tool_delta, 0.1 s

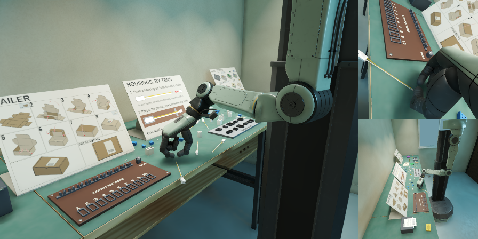R -19 361 793, -2 100 -1, -98 -2 -18, 0, tips 23 43 128, 24 70 131, 8 52 90, -14 49 80. Base. Camera 1157, 0 26 96, 100 2 0

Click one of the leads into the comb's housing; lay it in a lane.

R511500508500500499501t500499500i500500500m500500500r500500501
